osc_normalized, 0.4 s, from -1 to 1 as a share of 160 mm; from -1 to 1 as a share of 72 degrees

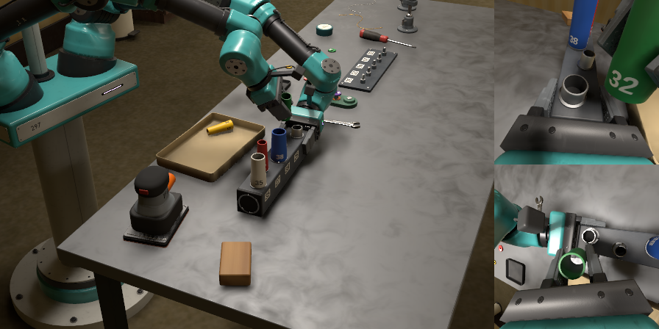R 807 106 128, 32 47 -83, 50 -82 -27, 30. L 837 103 42, 22 -93 -29, -97 -23 0, 60. Camera 1610 -1048 872, -52 66 -54, 79 61 -2

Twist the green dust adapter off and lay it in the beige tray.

[-0.261, -0.025, -0.039, 0.170, 0.274, -0.375, 1.00, 0.000, 0.000, 0.000, 0.000, 0.000, 0.000, -0.06]
